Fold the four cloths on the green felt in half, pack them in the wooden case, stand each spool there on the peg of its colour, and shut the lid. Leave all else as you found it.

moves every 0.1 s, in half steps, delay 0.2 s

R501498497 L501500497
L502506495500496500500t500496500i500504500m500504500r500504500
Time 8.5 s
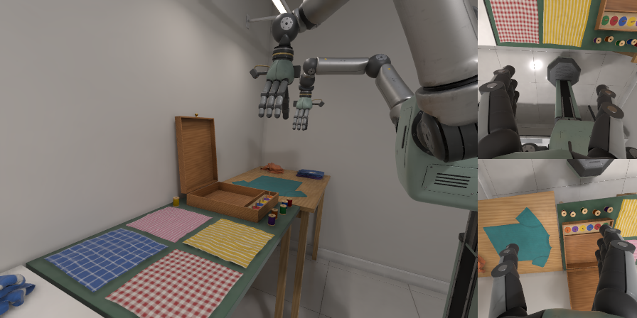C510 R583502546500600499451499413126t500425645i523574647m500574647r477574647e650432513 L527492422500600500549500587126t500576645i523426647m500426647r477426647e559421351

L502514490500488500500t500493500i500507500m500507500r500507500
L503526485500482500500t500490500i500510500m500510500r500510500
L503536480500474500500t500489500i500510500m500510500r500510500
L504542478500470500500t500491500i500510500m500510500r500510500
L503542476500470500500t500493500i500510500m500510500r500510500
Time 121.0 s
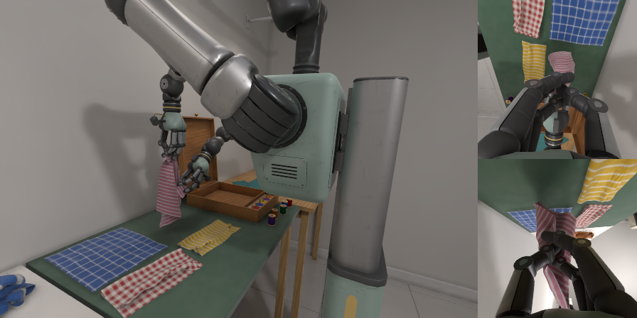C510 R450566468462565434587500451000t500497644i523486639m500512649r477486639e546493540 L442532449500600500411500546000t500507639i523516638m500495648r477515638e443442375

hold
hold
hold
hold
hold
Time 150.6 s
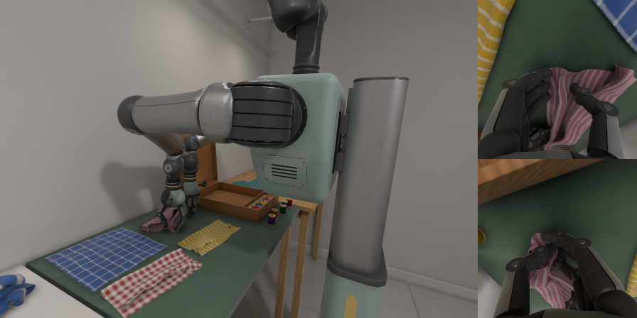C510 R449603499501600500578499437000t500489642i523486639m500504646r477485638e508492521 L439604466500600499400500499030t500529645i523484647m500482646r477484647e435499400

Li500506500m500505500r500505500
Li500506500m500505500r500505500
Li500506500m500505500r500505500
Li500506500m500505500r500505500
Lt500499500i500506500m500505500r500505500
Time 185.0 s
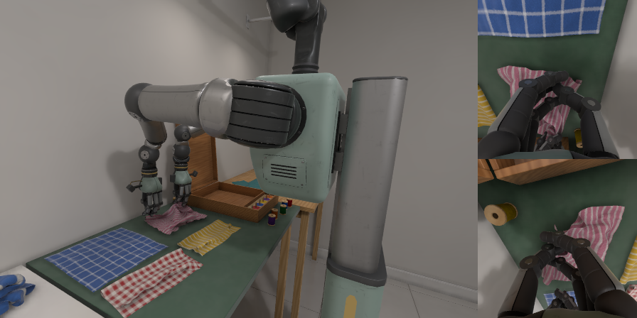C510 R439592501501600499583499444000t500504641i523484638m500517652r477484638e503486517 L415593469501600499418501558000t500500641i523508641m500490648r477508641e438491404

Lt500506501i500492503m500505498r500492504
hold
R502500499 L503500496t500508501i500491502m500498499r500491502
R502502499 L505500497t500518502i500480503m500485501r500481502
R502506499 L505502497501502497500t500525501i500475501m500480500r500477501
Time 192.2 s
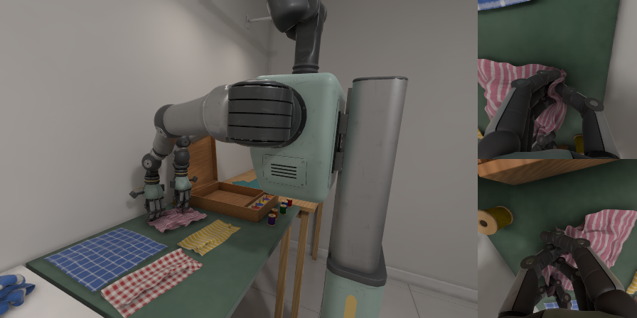C510 R439599502501600499583499444000t500507641i523484638m500518652r477484638e502489515 L414603481500600500424500565000t500506643i523495645m500489647r477496645e451502418

Lt500502501r500498501
Lt500502501r500498501
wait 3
R501486497 L503484494
R501474497501498502500 L503470492500498500500t500501500
R501460497 L501456488501494502500
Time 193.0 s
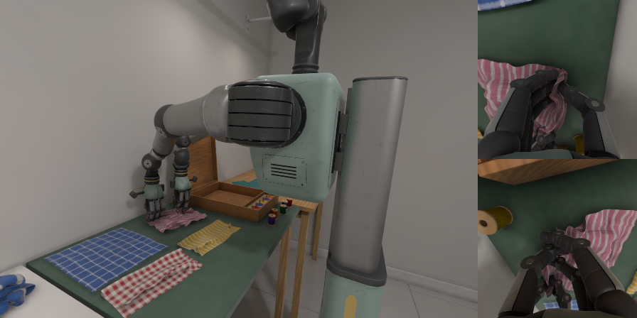C510 R439599502501600499583499444000t500506641i523484638m500518652r477484638e502489515 L414603481500600500424500565000t500509644i523493646m500491647r477494646e451502419

R501454497502498499500 L502448486500494500500e486474487
R500448500502498499500 L502442486500494500500e486474487
R497446499500496500500 L503444485500494500500
R497444499500496500500 L503444485500494500500
R499446498500496500500 L503446485499492498500
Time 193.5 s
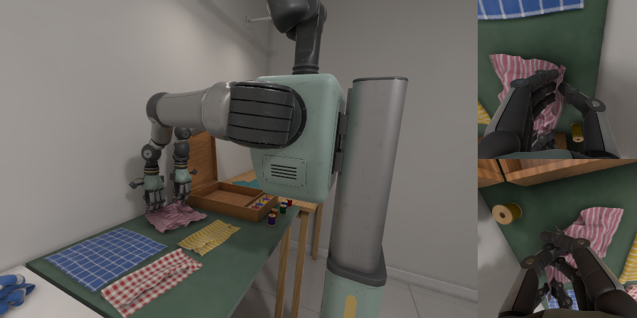C510 R439589502500600500584500446000t500506641i523484638m500518652r477484638e504483516 L414592479500600500422500562001t500510644i523493646m500492647r477494646e447494414

R497444499500496500500 L502446483499492498500
R497440499500496500500 L502446483500494500500
R497442499500496500500 L502446483500494500500
R496440497500496500500 L502444483500494500500
R497442499 L503446485500494500500
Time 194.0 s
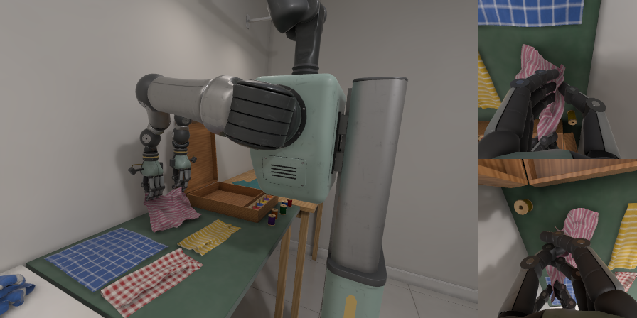C510 R438572503500600500586500449000t500506641i523484638m500518652r477484638e507473516 L414576475500600500417500556001t500510644i523493646m500492647r477494646e442481407

R499442498500496500500 L504446487500494500500
R499442498 L504446487500494500500e504468495
R499444498 L503448489499494498500e508468494
R499444498502498499500 L502446490500494500500
R497446499 L503450489500494500500
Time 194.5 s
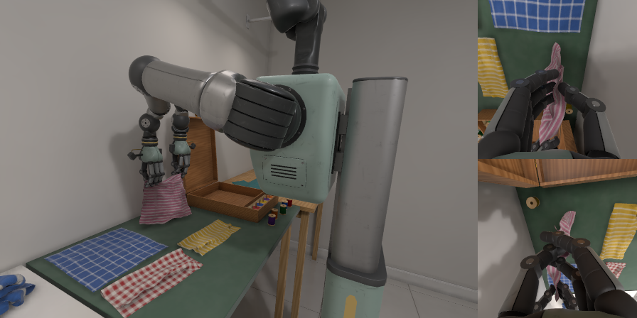C510 R437558503500600500588500452000t500507641i523484638m500518652r477484638e508466515 L415562473500600500415500552001t500510644i523493646m500492647r477494646e441473404

R499450498500498500500e497472481 L503454489500494500500e511474499
R499458498500498500500e498470479 L503460492e514472502
R501468497e496474479 L503470494500498500500e514478506
R501476497e496482484 L502480495e512486505
R502488499e494492489 L503488496500498500500
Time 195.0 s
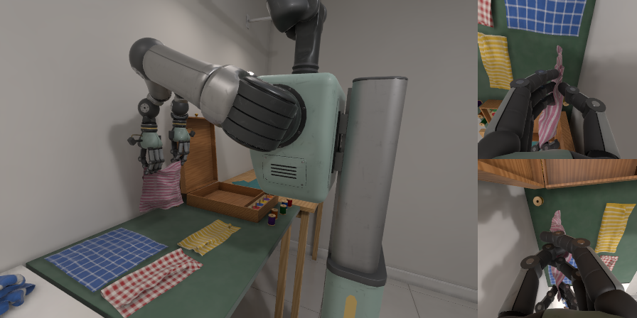C510 R436545503500600500588500453000t500506641i523484638m500518652r477484638e510458511 L415549471500600500412500547001t500510644i523493646m500492647r477494646e443464401

hold
hold
L501500497
R503498496
hold
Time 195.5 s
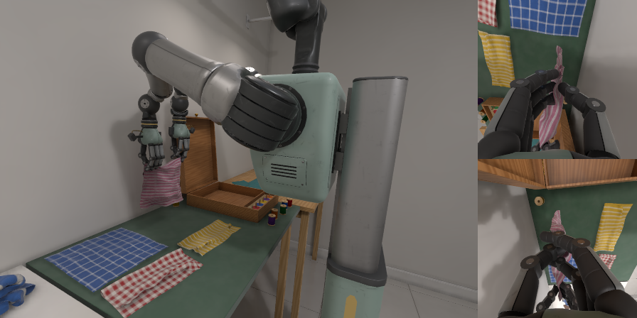C510 R436542503500600500588500453000t500507641i523484638m500518652r477484638e510454509 L415547471500600500411500546001t500510644i523493646m500492647r477494646e444461401

hold
R502498495 L501498497
hold
L501500497
hold
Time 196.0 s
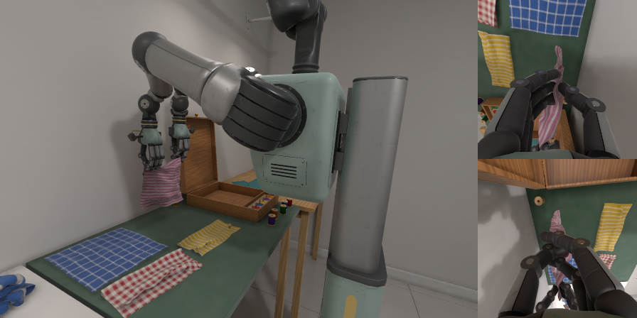C510 R436542503500600500588500453000t500506641i523484638m500518652r477484638e510454509 L415547471500600500411500546001t500510644i523493646m500492647r477494646e444461401

hold
hold
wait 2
R502500499
R498510501 L499508498
R493522504 L497518499
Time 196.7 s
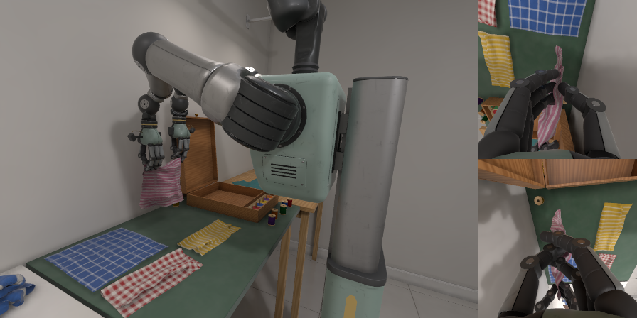C510 R436542503500600500588500453000t500507641i523484638m500518652r477484638e510454509 L415547471500600500411500546001t500510644i523493646m500492647r477494646e445461401

R492536502 L497530499
R496540500 L499536498
R504540495 L506536495
R515536490 L515534490
R527530482 L527528484
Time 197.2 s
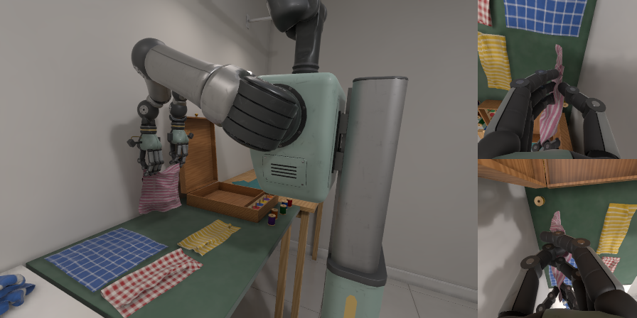C510 R434549504500600500588500453000t500506641i523484638m500518652r477484638e508459510 L414553471500600500411500546001t500510644i523493646m500492647r477494646e443465402

R535520477 L536520479
R541514474 L541514474
R543514473 L543514473
R541514474 L541514474
R539516475 L539516475
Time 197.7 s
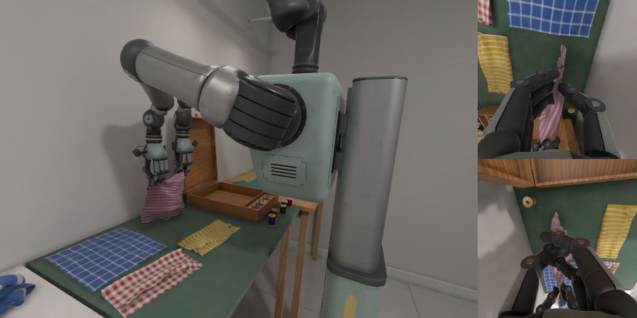C510 R443557499500600500588500453000t500507641i523484638m500519652r477484638e513462516 L422561467500600500411500546001t500510644i523493646m500492647r477494646e438467395

R539520475 L539520475
R537522476 L537522476
R536524479e510508511 L535522480
R536526479e506508508 L535526480
R533528481 L532528479
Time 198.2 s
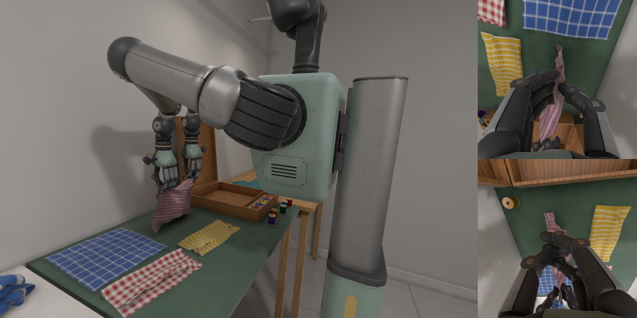C510 R452562494500600501588501453000t500506641i523484638m500518652r477484638e516464520 L432566461500600500411500546001t500510644i523493646m500492647r477494646e434468391

R530530480 L530530480
R528534481 L529534483
R527536484 L527536484
R527538484 L527538484e496516502
R524536485498500501500 L524536485e497516504
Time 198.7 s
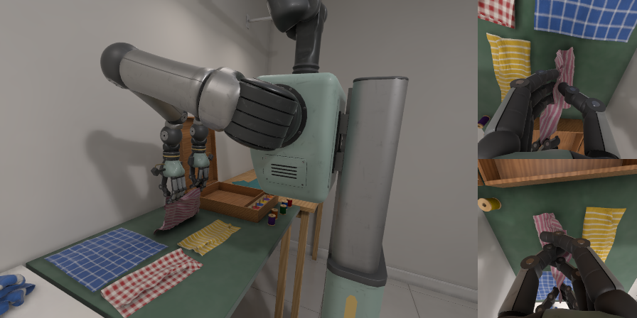C510 R460571489500600501588501453000t500507641i523484638m500518652r477484638e518467523 L440575457500600500411500546001t500510644i523493646m500492647r477494646e432472389

R520534487 L520534487
R515528490 L515528490
R512522492 L510522493
R508514494 L508516494
R504506495
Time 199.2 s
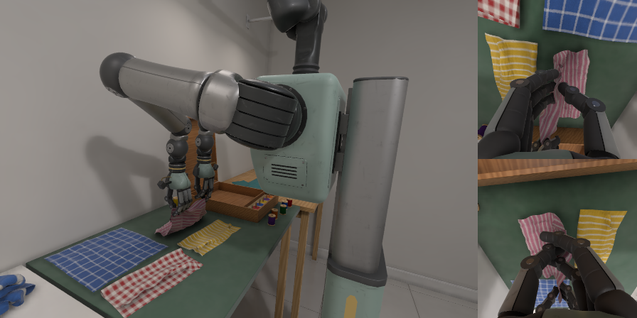C510 R466582486500600500589500454000t500506641i523484638m500518652r477484638e518474525 L446585453500600500411500546001t500510644i523493646m500492647r477494646e431478390

L503500496
R502498499
hold
hold
R501498497
L499498498
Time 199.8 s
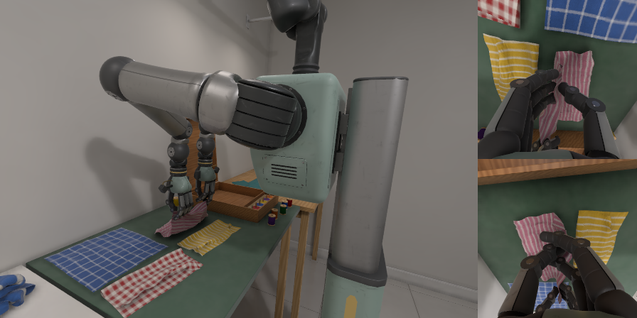C510 R467583485500600500589500454000t500507641i523484638m500519652r477484638e518474525 L447587453500600500411500546001t500510644i523493646m500492647r477494646e431479390

R499498498
L500498500
hold
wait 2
R503508496 L506506495
R504516495500498500500 L512514489500498500500
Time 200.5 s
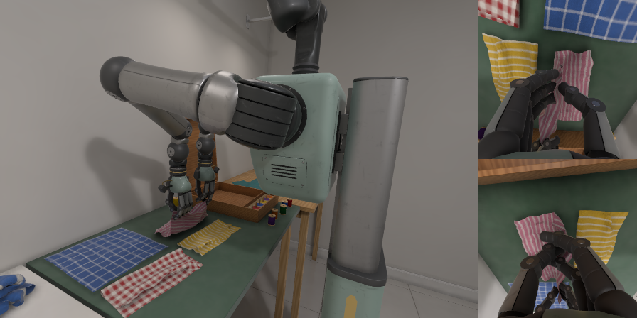C510 R467583486500600500589500454000t500506641i523484638m500518652r477484638e518474525 L447587453500600500411500546001t500510644i523493646m500492647r477494646e431479390

R504524495500496500500 L514520488
R503526496500496500500e485512492 L512522489500496500500
R501526497500496500500 L508522494500496500500
R496522500500496500500 L501520497500496500500
R487520505500496500500 L494518501500496500500
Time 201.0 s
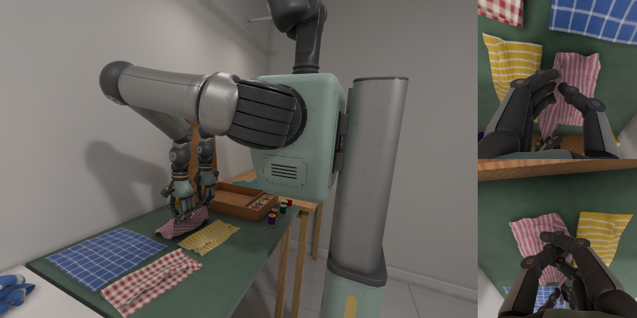C510 R467588485500600500590500455000t500507641i523484638m500519652r477484638e516477525 L449591451500600500411500545001t500510644i523493646m500492647r477494646e430482390

R479516511502496499500 L488514502502496499500
R475514513502496499500 L484510504503496501500
R472512512501496502500 L482510505501496502500
R473512514 L481508507
R472510515 L479506511
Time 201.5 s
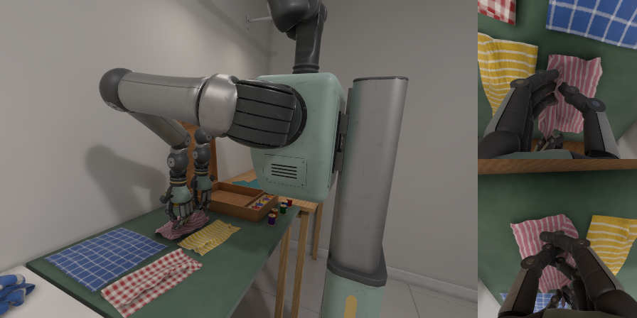C510 R463594487501600500591499459000t500506641i523484638m500518652r477484638e512480523 L447596452500600500409500541001t500510644i523493646m500492647r477494646e430485391

R469508514 L477504512
R471508513 L478504509
R480510508 L483506507
R490512503 L492510502
R498514501 L503514496
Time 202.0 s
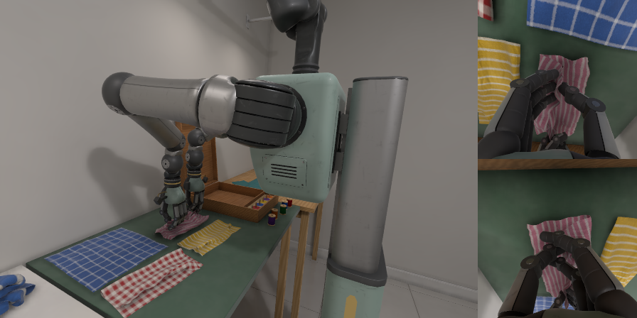C510 R454597491500600500591500460000t500507641i523484638m500518652r477484638e509483521 L440598455500600500409500540001t500510644i523493646m500492647r477494646e430487392

R502514499 L508516494
R502512499 L509516495
R501508497 L506512495
L503504496
R503500496
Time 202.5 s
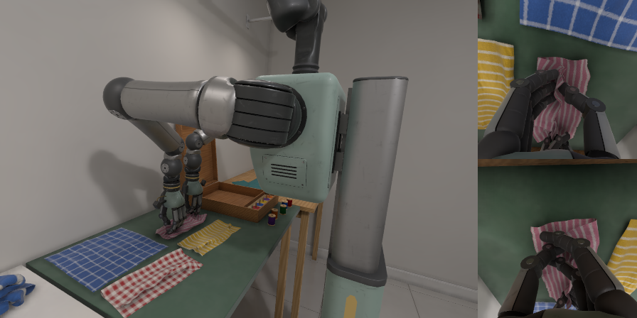C510 R453601492500600500592500460000t500506641i523484638m500518652r477484638e507486520 L440602455500600500409500541001t500510644i523493646m500492647r477494646e431490393

hold
hold
hold
R500494500 L497492499
R498490501 L496484500
R496488500 L492478502
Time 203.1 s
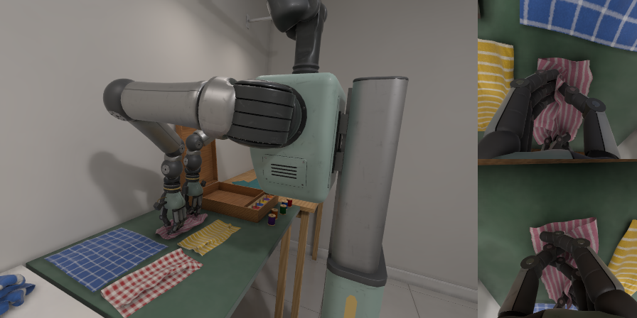C510 R453602492500600500592500460000t500507641i523484638m500518652r477484638e507486520 L441603455500600500409500540001t500510644i523493646m500492647r477494646e431490393

R494488501 L488478504
R495490503 L485482506
R493492504 L484488508
R488496506 L482494509
R484498508 L476496510
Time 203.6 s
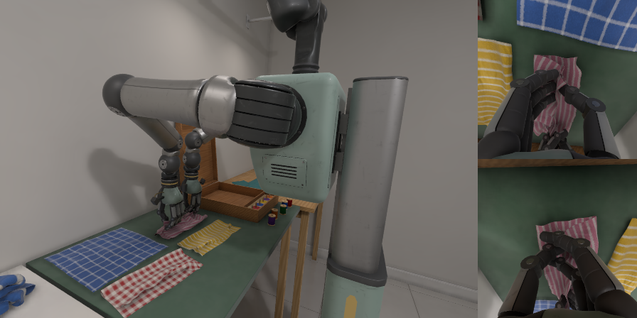C510 R452599493500600500592500460000t500506641i523484638m500518652r477484638e507485520 L437598456500600500408500540001t500510644i523493646m500492647r477494646e431488393

R488500506 L480500508e506502511
R491500505 L487502505e506500511
R498504501 L496510500
R501508497 L505518497
R503508496 L511518494
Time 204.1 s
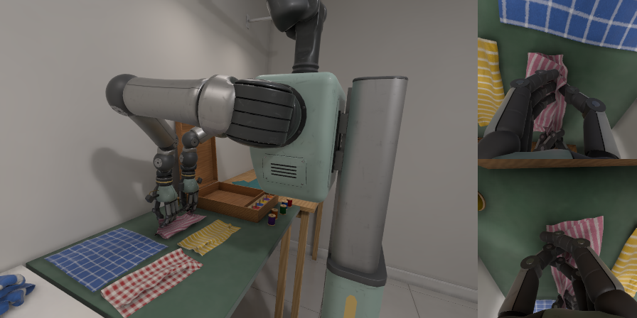C510 R448599495500600500592500460000t500507641i523484638m500518652r477484638e506485519 L432598459500600500409500540001t500510644i523493646m500492647r477494646e432487395

R503506496 L511514494
L511508494
R502500499 L509504495
L506502495
L503500496
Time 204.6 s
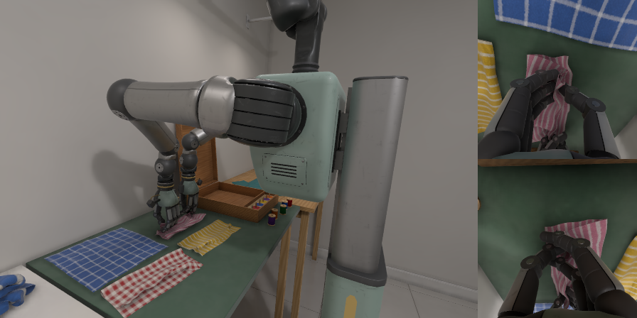C510 R448601495500600500591500460000t500506641i523484638m500518652r477484638e505487519 L434602458500600500409500541001t500510644i523493646m500492647r477494646e432490395

hold
hold
Rt500519485i500501501m500466485 Li500499501m500500499
Rt500509492i500511505m500474489r500510504 Lt500505501i500494501m500495500r500494501
R501496497t500487501i500526508m500496495r500525507 L501496497t500513501i500486501m500487501r500485501
Rt500468504i500538507m500511496r500538507 Lt500518500i500481500m500482500r500481500
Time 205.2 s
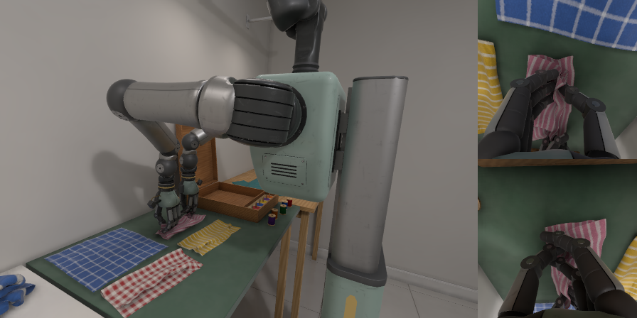C510 R448601495500600500592500460000t500507641i523485638m500518652r477485639e505487519 L435603458500600500409500541001t500510644i523493646m500492646r477493646e432490395

Rt500466505i500529505m500512496r500529505 Lt500516500i500484500m500485500r500484500
Rt500471502i500521502m500512497r500521502 Lt500510500
Rt500486500i500511500m500505498r500512500 Lt500505500
Rt500495499m500501499r500507500
Rt500499500i500503500
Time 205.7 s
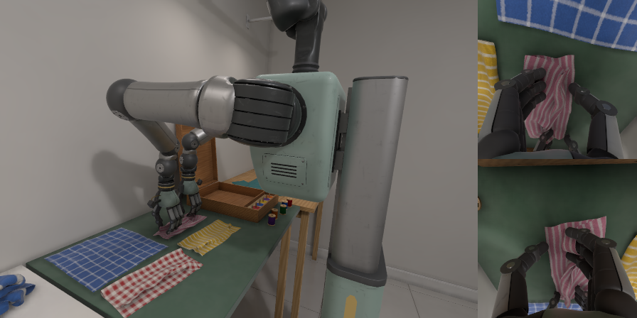C510 R448601495500600500592500460037t500473645i523523647m500528646r477523647e505487519 L435602458500600500409500541037t500528645i523473647m500473647r477473647e432490395

hold
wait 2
R502496499
L502496499
hold
hold
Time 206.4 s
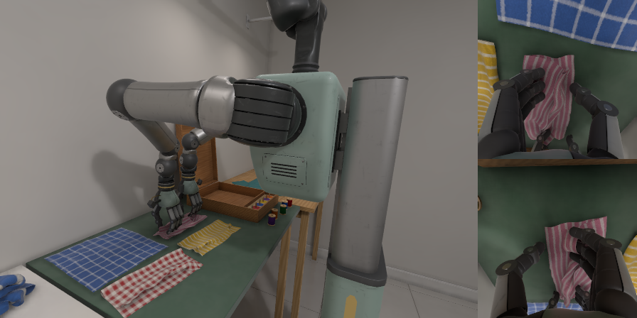C510 R448601495500600500592500460041t500470645i523528647m500528646r477527646e505486519 L435602458500600500409500540039t500529645i523472647m500472647r477472647e432490395

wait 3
R501494497 L501496497
R501490497 L499490498
R500482500 L499480498
R500472500 L499472498
R499460498 L500462500
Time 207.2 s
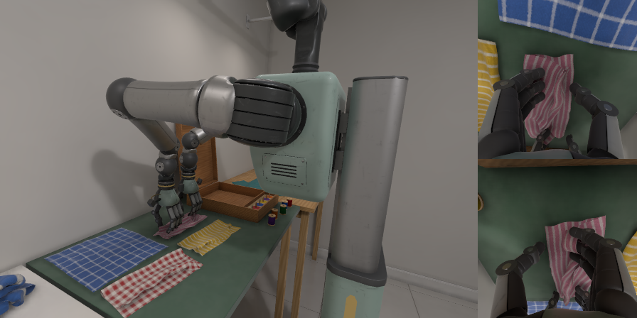C510 R448600495500600500592500460041t500470645i523528647m500528646r477527646e506486519 L434601458500600500409500541039t500529645i523472647m500472647r477472647e432490395

R501452497e501468493 L501452497
R501446497 L501446497
R501444497 L501446497
R501450497 L501450497
R502464499 L502462499e506472499
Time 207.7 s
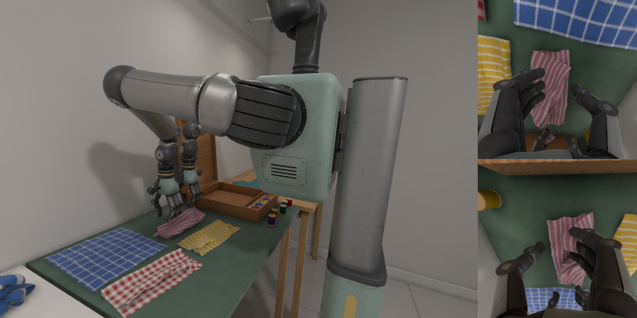C510 R448588495499600500592501460040t500470645i523528647m500528646r477527646e508479519 L434589458500600500409499540039t500529645i523472647m500472647r477472647e431483393

R502480499 L502480499e505484502
R502492499
L501498497
hold
hold
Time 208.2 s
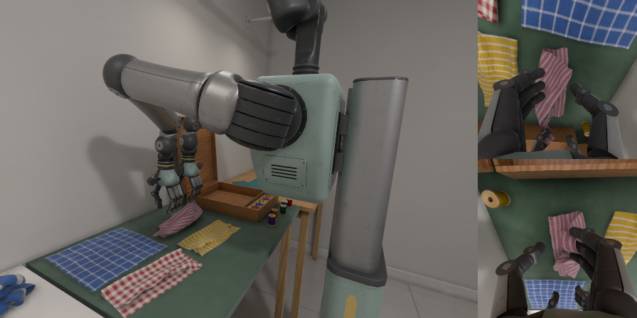C510 R448581495500600500591500460040t500470645i523528647m500528646r477527646e510474519 L434582458500600500409500540039t500529645i523472647m500472647r477472647e432477391

hold
hold
Rt500503500i500497500m500498500r500497500 L500506504500504500500t500499500i500501500m500501500r500501500
Rt500505500i500495500m500496500r500495500 L498512510500510500500
R501500497 L497520515500514500500
R503500496t500505500i500495500m500496500r500495500 L494524519500518500500
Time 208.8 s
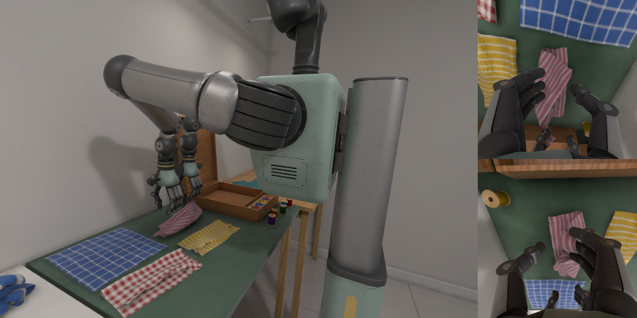C510 R448581495500600500591500460038t500472645i523526647m500528646r477526646e510474519 L434583459500600500409500542039t500529645i523472647m500473647r477473647e432478392

R503500496t500505500i500495500m500496500r500495500 L496528518500520500500
R503500496t500505500i500495500r500495500 L497528515500520500500
R501500497t500505500i500495500m500496500r500495500 L499530512502518499500
R501502497t500505500i500495500m500496500r500495500 L498530510502514499500
Rt500505500i500495500r500495500 L499530507501508502500
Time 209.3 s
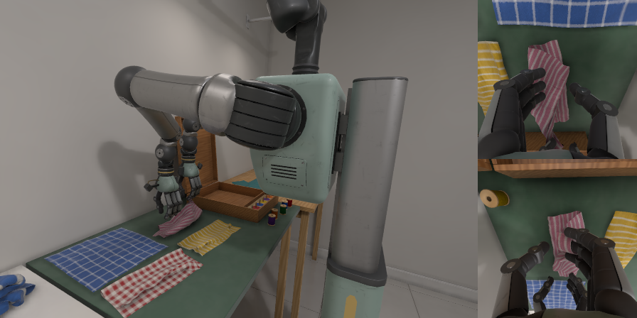C510 R448582495500600500591500460026t500479645i523519647m500522646r477519646e510474519 L432591464500600500418500558038t500529645i523473647m500473647r477473647e435482398

R501500497t500505500i500495500m500496500r500495500 L501530506
R501500497t500505500i500495500m500496500r500495500 L502528504
Rt500505500i500496500r500496500 L501524502
R501500497t500504500i500497500m500496500 L500518500
R501500497m500496500 L501512497
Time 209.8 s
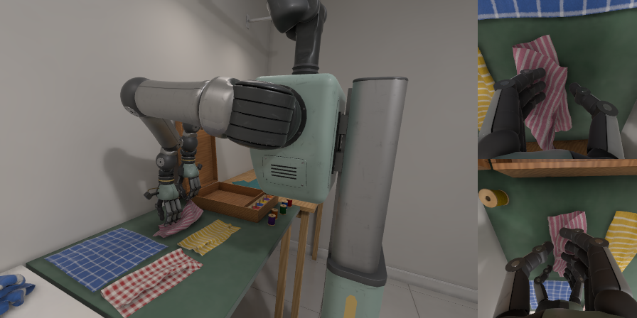C510 R448583495500600500592500460014t500485645i523512647m500517646r477512647e509475519 L432599467500600500421500562038t500529645i523473647m500473647r477473647e436488402

L501506497
Rm500496500
Rt500501500i500499500m500501500r500499500
Rt500505498i500497499m500499499r500497499
Rt500501500i500499500m500498500r500499500
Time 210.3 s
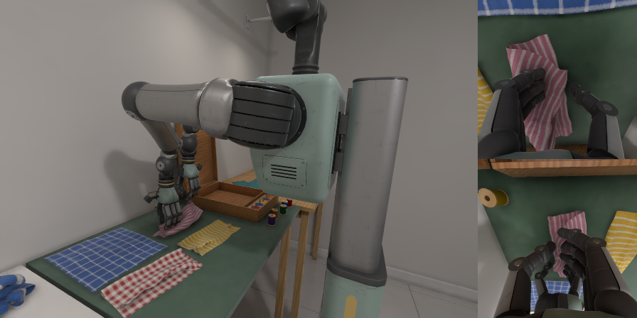C510 R448583495500600500591500460006t500488645i523510647m500512646r477510646e509475519 L432602467500600500421500562038t500529645i523473647m500473647r477473647e437490403

Rt500499500i500501500r500501500
Rt500498501m500498501
hold
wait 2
R507502496500498500500t500496500i500504500m500504500r500504500
R514506497t500492500i500507500m500507500r500507500
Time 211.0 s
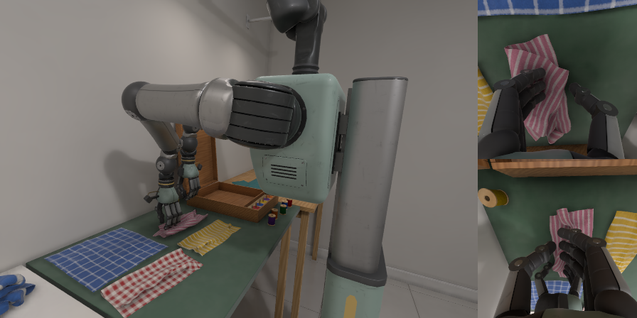C510 R448583495500600500591500460003t500489645i523510646m500510647r477510646e509475519 L432602467500600500421500562038t500529645i523473647m500473647r477473647e437490403

R521510496500498500500t500490500i500510500m500510500r500510500
R523512497500496500500t500488500i500511500m500511500r500511500
R523514497t500490500i500509500m500509500r500509500
R519514497500496500500i500506500m500506500
R514516497 L501500497
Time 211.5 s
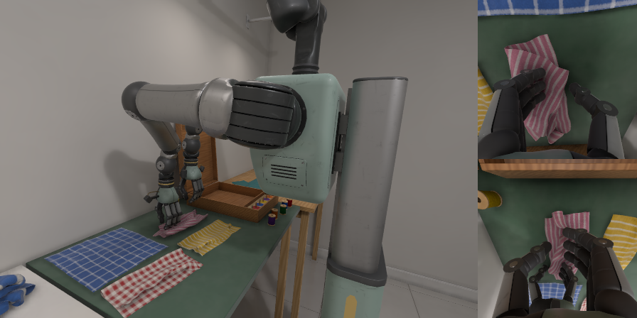C510 R451585494500600500592500462021t500480645i523519646m500519647r477519646e511476521 L432602467500600500421500562038t500529645i523473647m500473647r477473647e437490403

R510516497500496500500
R506518499
R504520500 L501500497
R504520498
R504520498
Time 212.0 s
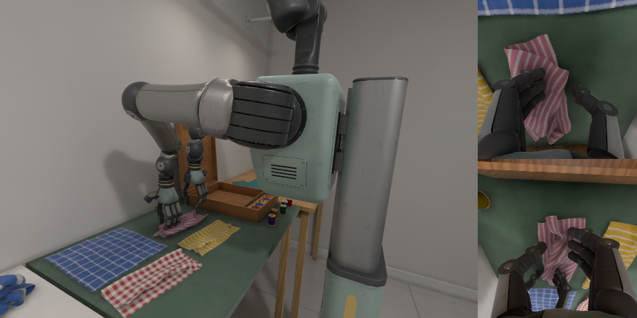C510 R455590494500600500594500465034t500473645i523525646m500525647r477525646e512478522 L432602467500600500421500562038t500529645i523473647m500473647r477473647e437490403

R504522498
R503524496 L503500496
R501520497
R502518499 L501500497
R502514499e496520500
